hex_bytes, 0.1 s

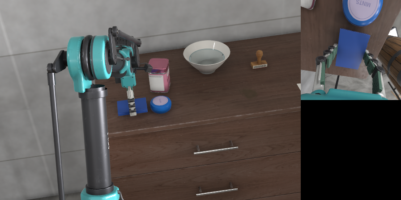R -179 1136 1487, 0 100 0, 10 0 -100, 72. Camera 1174, -6 60 80, 100 10 0

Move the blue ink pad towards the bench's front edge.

806807841800800800762
